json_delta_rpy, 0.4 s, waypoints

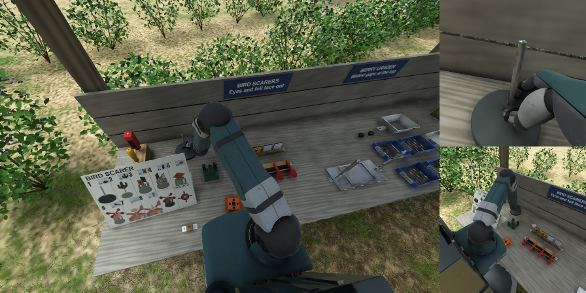R 632 266 47, 13 51 -85, 98 -21 2, 16, tips 16 42 121, 23 73 128, 4 73 127. Base. Camera 16 160 852, 59 -11 -80, -17 -98 0

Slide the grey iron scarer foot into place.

{"arm": {"position": {"x": -13.4, "y": 0.4, "z": -5.2}, "rotation": {"roll": -0.2, "pitch": 1.3, "yaw": -0.2}, "grip": 0.01, "thumb": {"thumb_x": 1.8, "thumb_y": 11.4, "thumb_z": -5.5}, "index": {"index_x": -2.4, "index_y": -31.1, "index_z": -10.1}, "middle": {"middle_x": 0.0, "middle_y": -15.5, "middle_z": -4.5}}, "base": {"forward": -0.1, "left": 0.0, "turn_left": 0.0}}
